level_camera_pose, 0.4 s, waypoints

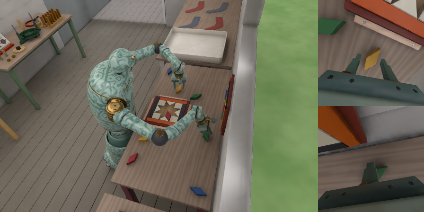R 230 1195 822, 45 88 -13, -27 -1 -96, 0. L 54 1184 1267, -1 100 1, -99 -1 15, 56. Base. Camera 1242, -7 74 67, 100 9 0
R558799455545588487473499404000 L514796567499600501401499515056 B500500500

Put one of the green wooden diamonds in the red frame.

R556797456539591488507484402000 L514796567500600501401500515056
